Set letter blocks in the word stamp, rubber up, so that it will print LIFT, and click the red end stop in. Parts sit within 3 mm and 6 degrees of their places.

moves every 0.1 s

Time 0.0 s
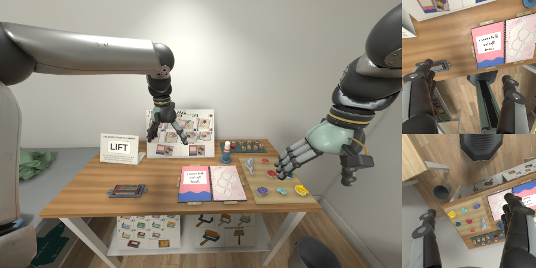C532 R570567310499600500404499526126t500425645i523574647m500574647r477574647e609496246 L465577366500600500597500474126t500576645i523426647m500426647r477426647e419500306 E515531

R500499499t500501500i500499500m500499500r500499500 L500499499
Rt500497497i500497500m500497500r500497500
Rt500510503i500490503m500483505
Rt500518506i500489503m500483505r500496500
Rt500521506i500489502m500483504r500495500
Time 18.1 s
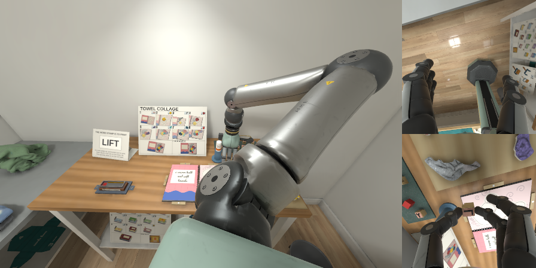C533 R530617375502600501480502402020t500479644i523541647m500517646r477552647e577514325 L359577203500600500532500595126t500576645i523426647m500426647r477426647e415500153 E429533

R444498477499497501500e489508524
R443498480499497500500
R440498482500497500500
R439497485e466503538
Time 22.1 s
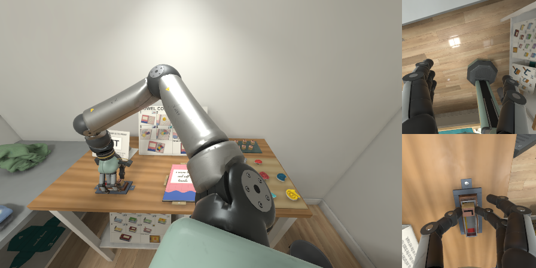C533 R406629349501600496497496400020t500479644i523541647m500517646r477552647e474523353 L359577203500600500532500595126t500576645i523426647m500426647r477426647e417499153 E429533

R502502498
R502502499
R502502500
R502501500
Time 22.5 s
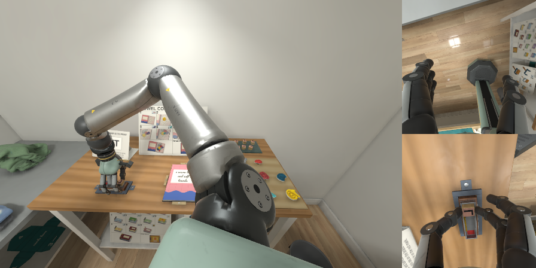C533 R406630349501600496497496400020t500479644i523541647m500517646r477552647e474524353 L359577203500600500532500595126t500576645i523426647m500426647r477426647e417499153 E429533

R502500499
hold
hold
Rt500494500i500493499m500503499r500493500
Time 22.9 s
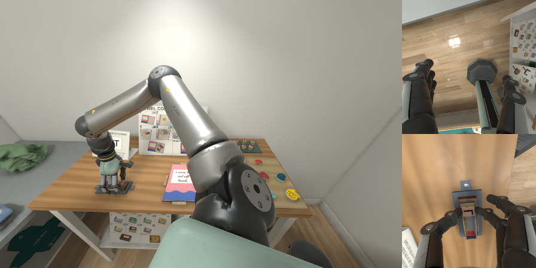C533 R406631348501600496497496400020t500479644i523541647m500517646r477552647e474524354 L359577203500600500532500595126t500576645i523426647m500426647r477426647e417499153 E429533

Ri500493500
Rt500494500r500493500
Rt500495500i500495500m500505500r500493500
Rt500498500i500496500m500506501r500493500
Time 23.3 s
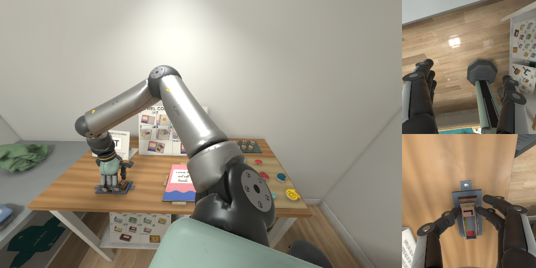C533 R406631348501600496497496400029t500473644i523534647m500520645r477545647e474524354 L359577203500600500532500595126t500576645i523426647m500426647r477426647e416499153 E429533

Rm500506501r500493500
Rr500493499
Rm500502501r500494500
Rr500494500
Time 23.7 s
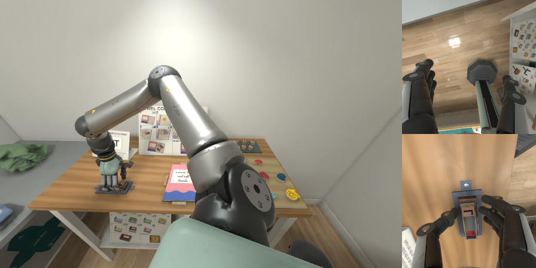C533 R406631348501600496497496400036t500472644i523531647m500526646r477536646e474524354 L359577203500600500532500595126t500576645i523426647m500426647r477426647e417499153 E429533

Rr500495500
Rr500496500
hold
R501498500
R501492500
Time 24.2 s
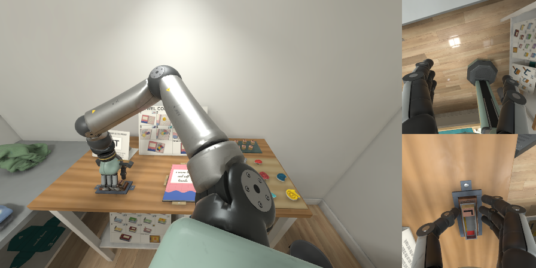C533 R406630348501600496497496400036t500472644i523531647m500526647r477531647e474524354 L359577203500600500532500595126t500576645i523426647m500426647r477426647e417499153 E429533

R503486500
R511482504
R523482511
R536481519
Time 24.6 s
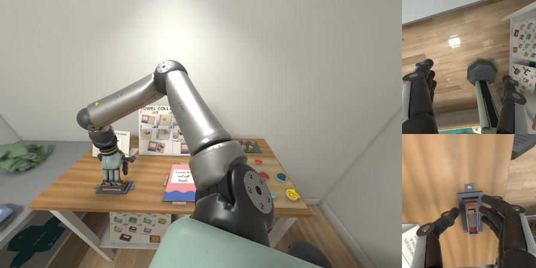C533 R411624351500600497497497400036t500472644i523531647m500526647r477531647e481520355 L359577203500600500532500595126t500576645i523426647m500426647r477426647e417499153 E429533

R546481524
R552480527e550501516
R552481528e550503513
R553481528e549496505
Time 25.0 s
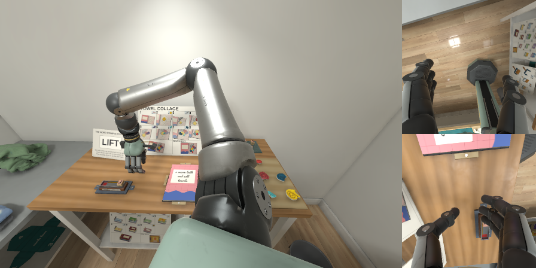C533 R432616362500600496497496400036t500472644i523531647m500526647r477531647e503520362 L359576203500600500532500595126t500576645i523426647m500426647r477426647e416499153 E429533

R553480527e546487496
R553478527501501499500e542481490
R553477528e539478485
R554477529501501499500e536478481
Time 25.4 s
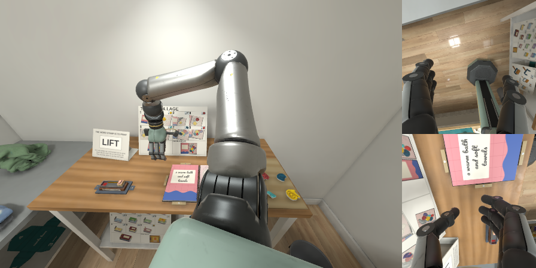C533 R454607375500600496496496400036t500472644i523531647m500526647r477531647e524514359 L359577203500600500532500595126t500576645i523426647m500426647r477426647e416499153 E429533

R554478529e531478479
R553478529501501499500e528482480
R553479528e526487482
R554480528501501499500
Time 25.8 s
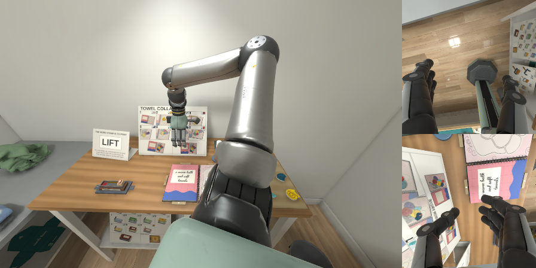C533 R477599388500600497495497400036t500472644i523531647m500526647r477531647e539507350 L359577203500600500532500595126t500576645i523426647m500426647r477426647e416499153 E429533

R554481528
R555484528
R555487528501501499500
R554492527
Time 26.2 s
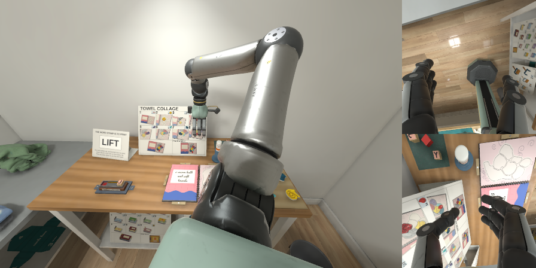C533 R500592400500600497494497400036t500472644i523531647m500526647r477531647e546504344 L359576203500600500532500595126t500576645i523426647m500426647r477426647e416499153 E429533

R555496527
R556501528
R555505527502501500500
R555511526
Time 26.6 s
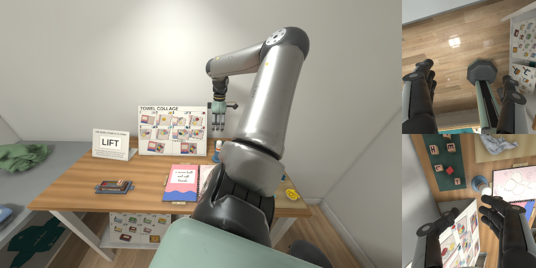C533 R524593413499600498493498400036t500472644i523531647m500526647r477531647e549505343 L359576203500600500532500595126t500576645i523426647m500426647r477426647e416499153 E429533

R554515525
R552520525
R551525525
R549529523501501499500
